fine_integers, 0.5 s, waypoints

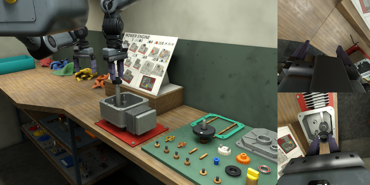R 386 -57 237, 0 0 -100, -88 48 0, 31. L 590 229 193, 0 0 -100, 0 -100 0, 94. Base. Camera -512 -499 521, 88 34 -34, 34 -94 -4
38625,-5723,23702,16074,-26989,-29,3141,59050,22928,19279,31414,-6,-1,9400,0,0,0

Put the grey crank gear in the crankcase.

38624,-5732,18675,16081,-26988,-35,2155,59015,22936,19253,31414,-10,-3,9400,-4,-10,-2
